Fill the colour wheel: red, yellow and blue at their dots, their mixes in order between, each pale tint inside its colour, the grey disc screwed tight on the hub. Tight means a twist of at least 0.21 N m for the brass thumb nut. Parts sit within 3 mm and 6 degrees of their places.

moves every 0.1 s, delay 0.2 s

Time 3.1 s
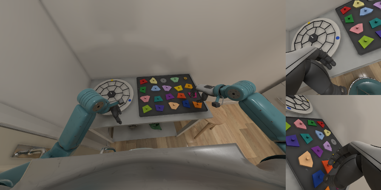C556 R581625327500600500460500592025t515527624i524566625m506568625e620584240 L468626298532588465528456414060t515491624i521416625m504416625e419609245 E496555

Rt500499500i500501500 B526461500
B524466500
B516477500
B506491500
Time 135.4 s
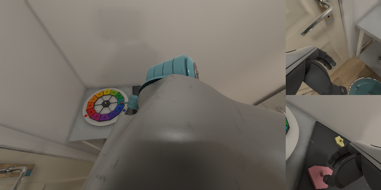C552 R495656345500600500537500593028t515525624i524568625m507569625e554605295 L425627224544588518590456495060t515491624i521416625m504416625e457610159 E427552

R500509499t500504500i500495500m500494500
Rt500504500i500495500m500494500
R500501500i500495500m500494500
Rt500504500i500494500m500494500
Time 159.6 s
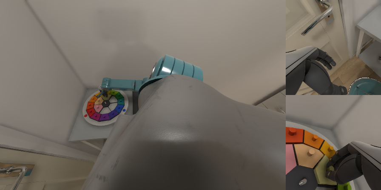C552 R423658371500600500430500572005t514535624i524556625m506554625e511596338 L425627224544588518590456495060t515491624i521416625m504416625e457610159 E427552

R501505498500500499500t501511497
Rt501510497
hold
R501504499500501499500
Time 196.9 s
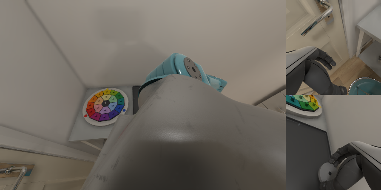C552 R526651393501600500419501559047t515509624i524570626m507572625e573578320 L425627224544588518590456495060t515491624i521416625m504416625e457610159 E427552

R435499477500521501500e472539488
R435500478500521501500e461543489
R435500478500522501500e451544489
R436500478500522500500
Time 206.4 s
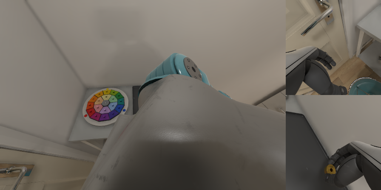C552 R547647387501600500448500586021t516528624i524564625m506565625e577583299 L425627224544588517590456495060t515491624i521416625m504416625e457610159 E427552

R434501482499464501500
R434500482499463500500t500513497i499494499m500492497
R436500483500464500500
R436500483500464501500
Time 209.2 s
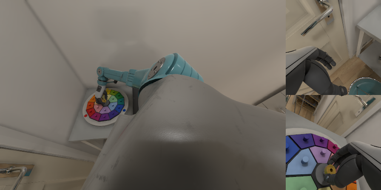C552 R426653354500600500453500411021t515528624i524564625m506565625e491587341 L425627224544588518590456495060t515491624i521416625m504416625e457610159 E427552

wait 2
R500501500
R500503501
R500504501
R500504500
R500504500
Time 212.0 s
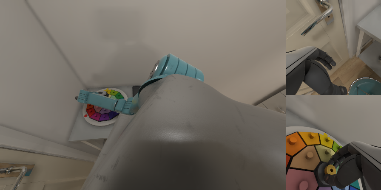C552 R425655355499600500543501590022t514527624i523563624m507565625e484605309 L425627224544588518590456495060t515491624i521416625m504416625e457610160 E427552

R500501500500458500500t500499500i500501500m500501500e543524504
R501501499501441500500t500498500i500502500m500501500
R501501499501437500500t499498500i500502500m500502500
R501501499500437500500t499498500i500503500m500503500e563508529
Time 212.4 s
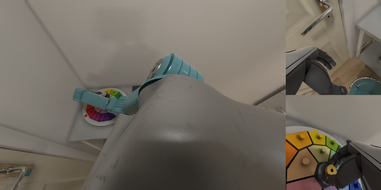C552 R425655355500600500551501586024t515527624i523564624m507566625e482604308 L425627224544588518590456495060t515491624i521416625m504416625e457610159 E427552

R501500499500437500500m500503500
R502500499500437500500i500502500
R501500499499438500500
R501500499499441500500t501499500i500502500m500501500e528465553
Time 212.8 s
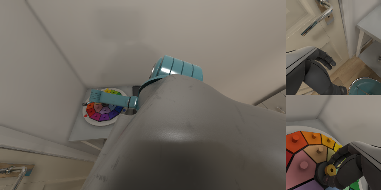C552 R425656354500600500464500593030t514524624i523567624m507569625e507608319 L425627224544588518590456495060t515491624i521416625m504416625e457610159 E427552

R501500499499444500500i500503501m500502500
R501500501499450501500
R501498502499456501500
R501499503499459500500t500499500i500501500
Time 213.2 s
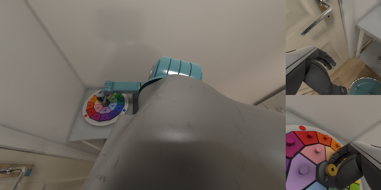C552 R426656353502600501406501533032t515523624i523569625m507571625e519595339 L425627224544588518590456495060t515491624i521416625m504416625e457610159 E427552

R501499503499459500500
R500499502499458500500
R499500501499457500500t500503500i500497500m500497500
R499500501499453500500t500504500i500496500m500495500
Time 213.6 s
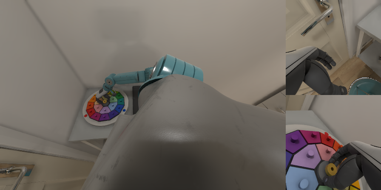C552 R426656355501600501406501465035t515522624i523572625m507572625e511585348 L425627224544588518590456495060t515491624i521416625m504416625e457610159 E427552

R499500500500450500500i500496500
R499499499500464501500t500503500i501500500m500495500
R500499500500486500500t500503500i500501500
R501501501501514499500t500501500i500499500m499500500
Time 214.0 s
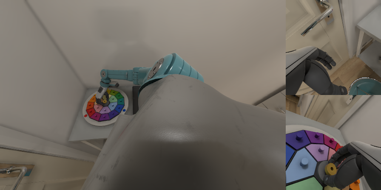C552 R426656355500600500442500419028t515525624i523568625m507568625e495584345 L425627224544588517590456495060t515491624i521416625m504416625e457610159 E427552

R501501501501538499500t501505499i499496499m500499499
R502500500500548500500t501509498i499494499m500496498
R502499500500547500500t501509498m500495498
R501500500500543500500t501509498i500494499m500494498
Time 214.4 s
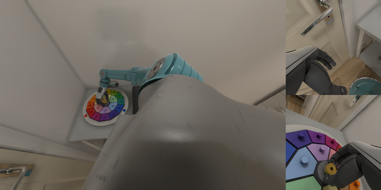C552 R426656355501600501432501426026t515527624i524568625m506567625e499585346 L425627224544588518590456495060t515491624i521416625m504416625e457610159 E427552

R500500499500541501500
R500500499500540501500i499493498
R500500498500539501500i499494499e516514488
R500500498500541501500t503509498
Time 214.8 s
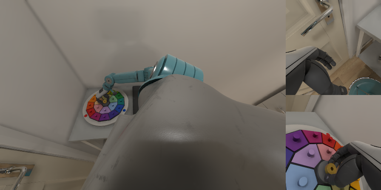C552 R426656355502600500402502481022t514529624i524566625m507566625e515585348 L425627224544588518590456495060t515491624i521416625m504416625e457610159 E427552

R500499499501548501500
R499499499501555501500
R499500500501560501500
R499500500501562500500
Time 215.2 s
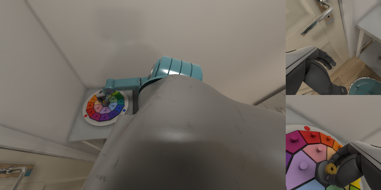C552 R426656354501600499409501541022t514529624i524566625m507566625e519594340 L425627224544588517590456495060t515491624i521416625m504416625e457610159 E427552

R499499500501563500500
R499499500501563500500
R499499500502563500500e439497468
R499499500502563499500
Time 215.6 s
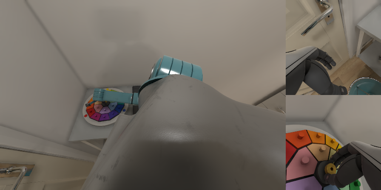C552 R426656354500600499473501596022t514529624i524566625m507565625e505607320 L425627224544588517590456495060t515491624i521416625m504416625e457610159 E427552

R499499501501562499500
R499499500501551499500t502507498i499497499m499497499
R499499500501508500500t501502500i500499500m500499500
R500499501501464500500t500499500i500501500m500501500
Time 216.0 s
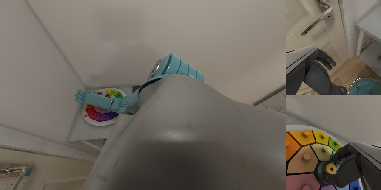C552 R426656354500600499559501581022t514528624i524565625m507565625e480602309 L425627224544588517590456495060t515491624i521416625m504416625e457610160 E427552

R501499501501442501500t500498500i500501500m501501500e561528512
R500500500501438500500t500498500i500502500m500502500
R500501499500438500500t500498500i500503500m500503500
R501500500500438500500t500497500i500504500m500504500e559496538
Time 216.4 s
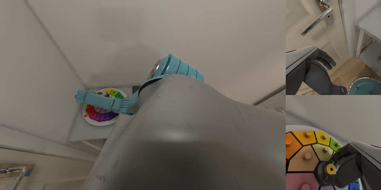C552 R425656354500600500534500594025t515526624i524567626m507566625e487606311 L425627224544588518590456495060t515491624i521416625m504416625e457610160 E427552

R501499500500437501500t500497500
R501500500499438501500i500502500
R500500500499440501500m500501500
R500499500499443501500
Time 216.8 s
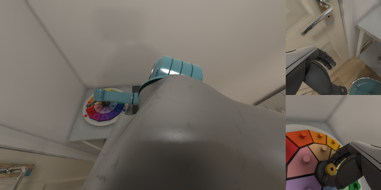C552 R426656354501600501447500585032t515524624i524571626m507570625e511605325 L425627224544588518590456495060t515491624i521416625m504416625e457610159 E427552

R500498501499451501500m500501500
R500498503499459501500
R500499503499462500500t501499500
R500499504499463500500
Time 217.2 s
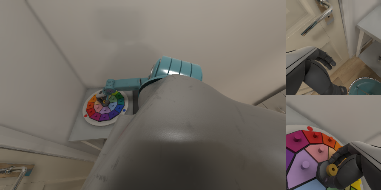C552 R426656353501600501402501520034t515523624i524572626m507571625e519591343 L425627224544588518590456495060t515491624i521416625m504416625e457610159 E427552

R500499503499463500500
R499499502499462501500
R499499501500458501500t500504500i500494500m500495500
R499500500500452500500
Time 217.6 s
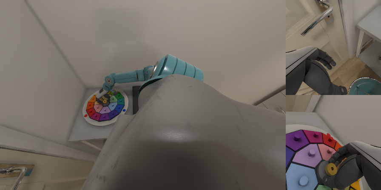C552 R426656354501600500406501466035t515522624i524572626m507572625e512584349 L425627224544588517590456495060t515491624i521416625m504416625e457610159 E427552

R499500500500453500500t500504500i500494500
R499499499500470500500t500504500i500499500m499500500
R500499500m500501500
Rt500501500i499497499m500499500
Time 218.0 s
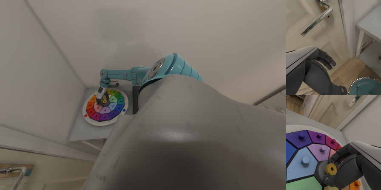C552 R426656354500600500445500416027t515525624i524567626m507567625e494583345 L425627224544588517590456495060t515491624i521416625m504416625e457610159 E427552

Rt500505499i499494499m500496499
R500500500500505499500t500506499
R500501501500523499500t500507498i499494499m500495499
R501500502500541500500t501508498i499494498
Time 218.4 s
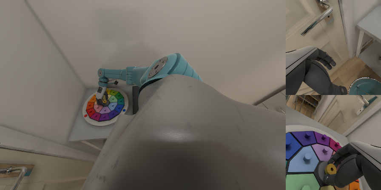C552 R426656354500600500453500411025t515527624i524566626m507567625e490583344 L425627224544588517590456495060t515491624i521416625m504416625e457610159 E427552

R502499501500546501500t502509498i499493498e553501513
R501499500500543501500t502509498i499492498m500495499
R501500500500540500500t503509498i499491498
R501500500500538500500e525499502
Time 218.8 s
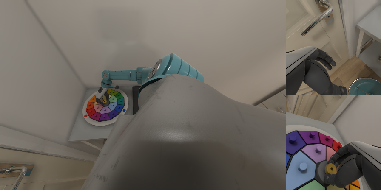C552 R426656355501600500418501442022t514529624i524566626m507566625e506584348 L425627224544588518590456495060t515491624i521416625m504416625e457610159 E427552

R501500499500537501500t503508498i499492498
R501500499500537501500t502507498i499493498m499496498
R500500498500538500500t503506499m499497499
R500500498500545500500t503505499e505534470
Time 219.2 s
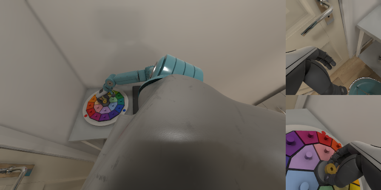C552 R426656354501600500400501494022t514529624i525565626m507565625e516584349 L425627224544588518590456495060t515491624i521416625m504416625e457610159 E427552

R500500499501553500500m500497499
R500500500501559500500
R500500500501562500500i498494499
R500499500501563500500e456524455
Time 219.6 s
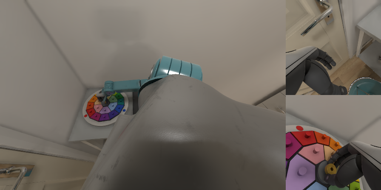C552 R426656354501600499417501555022t514528624i525565626m506565625e518596338 L425627224544588517590456495060t515491624i521416625m504416625e457610159 E427552

R499499499501563500500
R499500499501562499500
R499500499501562499500t502506499m500499500
R499499500501562499500i500496499
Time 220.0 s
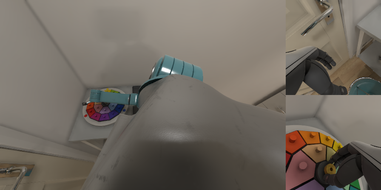C552 R426656354499600499502501600022t515527624i524565626m506564625e495607316 L425627224544588517590456495060t515491624i521416625m504416625e457610159 E427552

R499499500501557499500t502505499i500497499m501500500
R499499499501517499500t501502500i500499500m500500499e480489500
R499499499500471499500t501500500i500501500m500500499
R500500500500445500500t501499500i499501500m499500500
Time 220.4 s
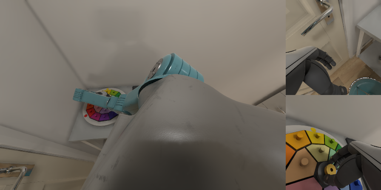C552 R426656354499600500573501568023t514527624i524564626m506565625e476599310 L425627224544588517590456495060t515491624i521416625m504416625e457610160 E427552

R501500499500438500500t500498500i499502500m500501500
R500500499500438500500t500498500i500502500m500502500e563508530
R501501499500438500500t500495500i500506500m500505500
R501501500500438500500i500506499m500505500
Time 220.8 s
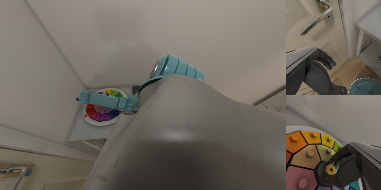C552 R425656354500600500517500599026t515525624i523566626m506566625e493607315 L425627224544588518590456495060t515491624i521416625m504416625e457610159 E427552

R501500500499438500500t500498500i500504499
R500499500499440500500e530464549
R500500500499443500500t500501500
R501500502499450500500
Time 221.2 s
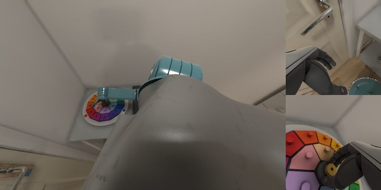C552 R426656354501600501425500566036t515521624i523572625m506571625e518598336 L425627224544588518590456495060t515491624i521416625m504416625e457610159 E427552

R501499504498458501500
R500499504498463501500
R500499504499465500500
R499499504500465500500
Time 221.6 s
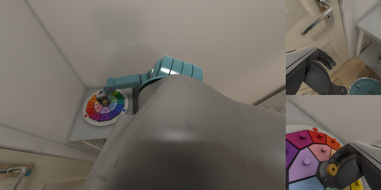C552 R426656353501600501400501508035t515522624i524572625m506571625e518586347 L425627224544588518590456495060t515491624i521416625m504416625e457610159 E427552

R499499503500464500500
R499499501499461500500t500503500i500498500m500498500
R499500500499455500500t500505500i500496500m500496500
R498500500500451500500t500505500i500496500
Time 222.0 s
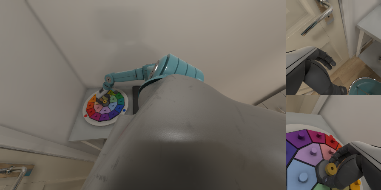C552 R426656355501600501409501458035t515522624i524572625m506571625e510582350 L425627224544588517590456495060t515491624i521416625m504416625e457610159 E427552

R498499499500463500500t500505500i500496500m500496500
R499498500500483500500i500496500m500496500
R501501501500511499500t500503499i500499500m501500500
R502501501501536499500t500507498i500498499m500499499
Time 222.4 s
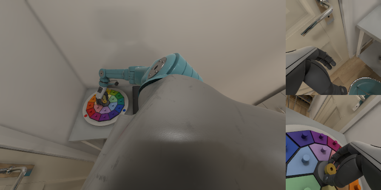C552 R426656354500600500450500413026t515527625i524568625m506567625e492582345 L425627224544588517590456495060t515491624i521416625m504416625e457610159 E427552

R502500500501547500500t501511497i499496499m500497499e556501515
R501499499500545501500
R500500499500541501500i499494499m500494498
R500500499500539501500m500494498
